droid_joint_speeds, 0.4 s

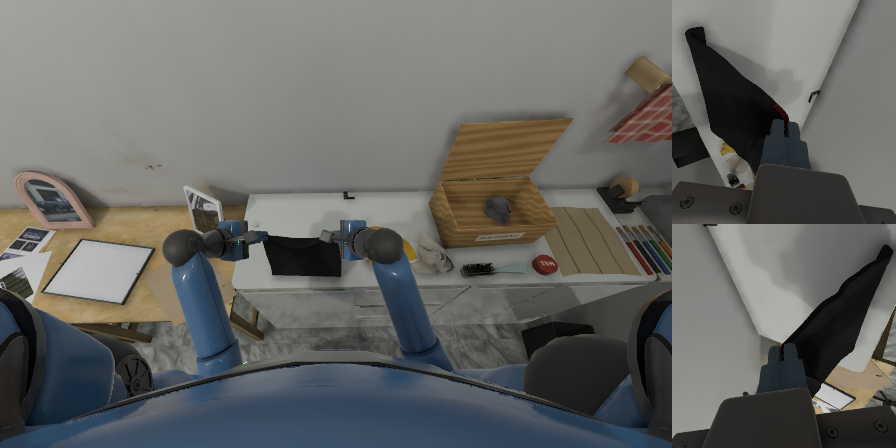R joints -25 -6 131 10 -83 109, 452 0 208, 53 43 -73, -81 -1 -59, 3. L joints 19 -8 133 35 -97 76, 450 209 209, 54 -42 -73, 81 1 59, 3. Torso joints 717. Base. Head 0 58. Camera 99 0 832, 53 0 -85, 0 -100 0

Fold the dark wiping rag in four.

[0.14, 0.26, -0.32, 0.14, -0.16, -0.04, 0.95, -0.12, 0.27, -0.32, -0.10, -0.10, 0.14, 0.95, 0.000, 0.000, 0.000, 0.000, 0.00, 0.00]
